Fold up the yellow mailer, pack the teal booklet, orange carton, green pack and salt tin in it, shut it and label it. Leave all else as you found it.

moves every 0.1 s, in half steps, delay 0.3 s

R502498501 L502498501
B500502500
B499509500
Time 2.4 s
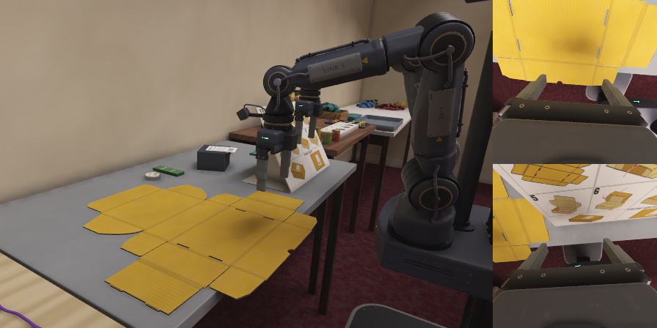C516 R548557527500600500549500587110e625487535 L518566441500600500549500587110e591484425

R503500499 B498518500
B498527500
B497535500
B496542499
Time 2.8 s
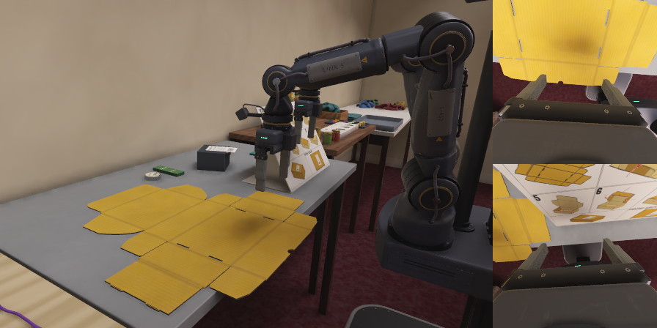C516 R547557525500600500549500587110e625487534 L517566439500600500549500587110e590484423

B496549499
B495555500
B494561500
B494565500
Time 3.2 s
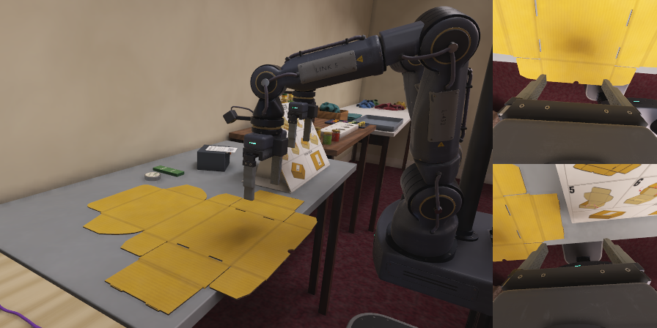C516 R541557511500600500549500587110e619487521 L510566425500600500549500587110e584484410

B494567499
B494571499
B494572500
B494571500
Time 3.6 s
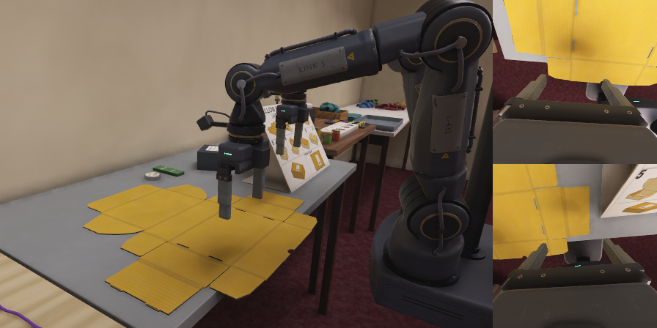C516 R530557486500600500549500587110e608487498 L500566400500600500549500587110e574484387

B494569500
B494567499
B495562500
B495558500
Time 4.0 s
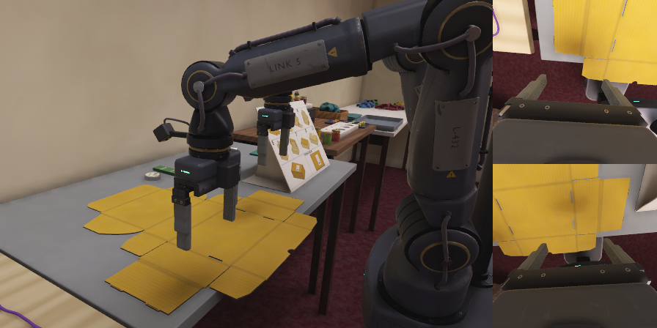C516 R517557459500600500550500587110e596487470 L487566373500600500550500587110e561484360

B495550500
B496544499
B497536499
B498529500
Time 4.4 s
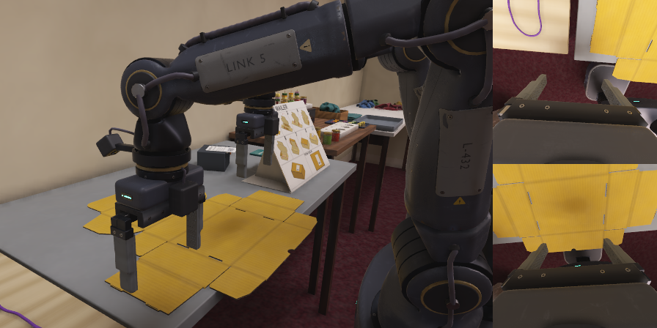C516 R506557435501600500550500587110e584487446 L475566349500600500550500587110e550484335

B498521500
B499511500
hold
hold
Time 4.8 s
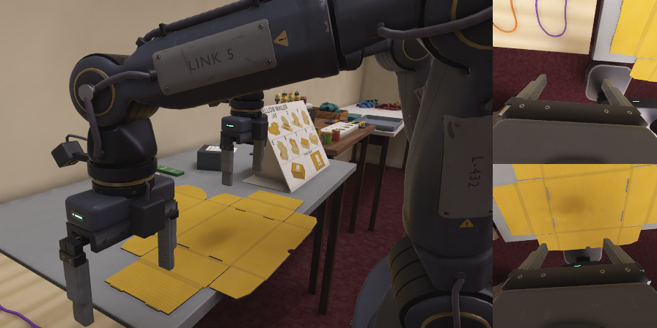C516 R500557422500600500550500587110e578487431 L469566336500600500550500587110e543484320

hold
hold
hold
hold
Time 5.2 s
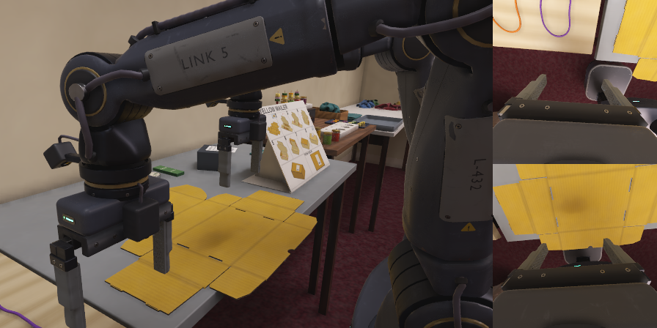C516 R499557421500600500550500587110e576487428 L469566335500600500550500587110e542484318

hold
R504510550499500502489 L485502550503500499489
R507522599496500502478 L469506599504500498478
R503528624494500501500 L466506623504500498500
R498526621496500502468 L468502619503500499468
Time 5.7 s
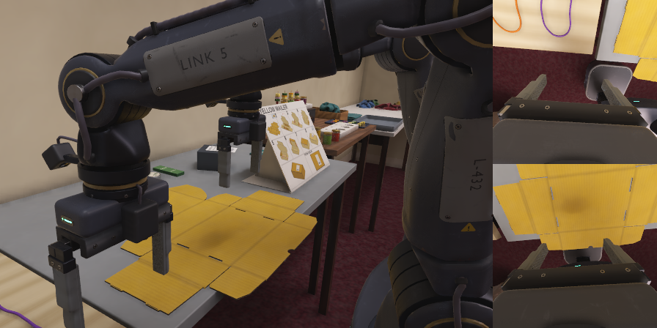C516 R499557420500600500550500587110e576487428 L469566335500600500550500587110e541484318

R494522616495500504500 L471502619506500499500
R491522617495500504470 L475504619506500499475
R489526620 L476506622506500499500
R489526616498500503488 L474512618504500498489
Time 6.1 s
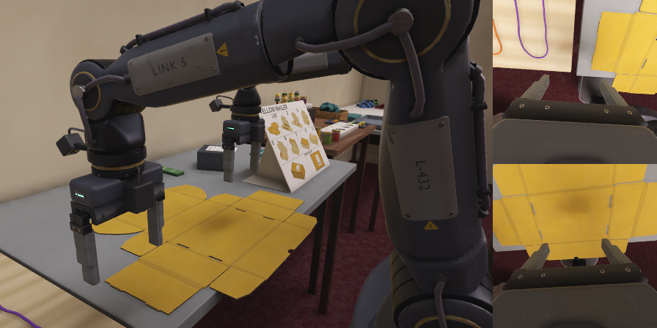C516 R499563444499600497550503587096e576487439 L461567358502600502549497587092e529488324

R492528615495500504500 L470520616506500499500
R494532616495500504491 L470528616506500499491
R497544607 L470538604
R499552592499500502494 L474550590503500499494
